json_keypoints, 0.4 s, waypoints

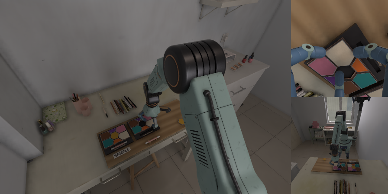R 476 -84 785, 1 0 -100, -40 92 0, 52, tips 0 -34 135, 29 17 135, -29 17 135. Base. Camera 51 172 1447, 65 -33 -68, -46 -89 0
{"arm": {"points": [475.0, -83.6, 905.2, 489.9, -116.6, 785.3, 461.5, -50.7, 785.1], "thumb": [0.0, -34.1, 135.1], "index": [29.3, 16.8, 135.2], "middle": [-29.3, 16.7, 135.3]}, "base": [0.0, 0.0, 0.000]}

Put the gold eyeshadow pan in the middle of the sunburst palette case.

{"arm": {"points": [452.9, -134.5, 935.3, 455.7, -166.1, 815.4, 450.8, -103.1, 815.3], "thumb": [0.0, -31.6, 134.1], "index": [24.6, 14.0, 133.4], "middle": [-24.3, 14.1, 133.4]}, "base": [0.1, 0.0, 0.000]}
